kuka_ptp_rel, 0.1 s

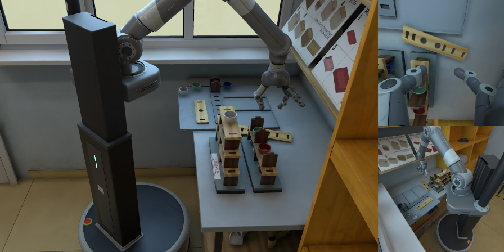R joints 40 42 -11 92 -2 52 -29, 471 -443 187, 3 -1 -100, 75 -66 3, 57, tips 0 -41 176, 30 125 157, 0 39 178, -30 125 157. Torso joints 861. Base. Camera -738 -1117 1015, 59 57 -58, 70 -71 1

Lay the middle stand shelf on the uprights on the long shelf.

PTP_REL {A1 1.37, A2 0.46, A3 1.78, A4 -0.39, A5 -1.06, A6 -0.26, A7 -5.32}
GRIP(56.8)
